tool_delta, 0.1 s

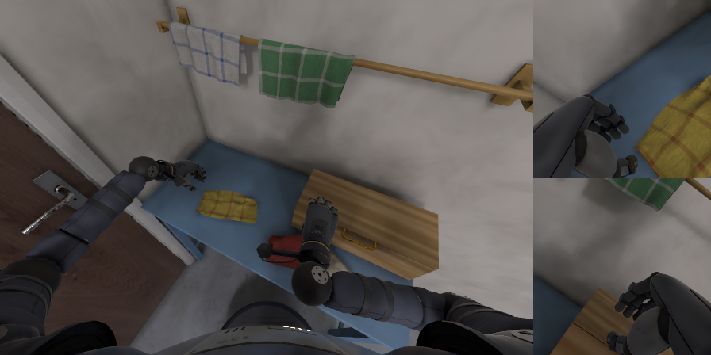R 124 513 269, 13 82 56, 29 -57 77, 28, tips 15 25 124, 21 68 125, 4 68 125, -13 69 122, -27 71 109. L -261 617 450, 10 99 0, -45 5 -89, 30, tips 15 -24 124, 21 -69 125, 4 -69 125, -13 -70 122, -28 -71 109. Base. Head 0 52. Camera 720, 0 79 61, 100 0 0

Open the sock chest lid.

R472493497491498502499t500500500i500500500m500500500l500500500 L500500500i500500500m500500500r500500500l500500500 B500500500
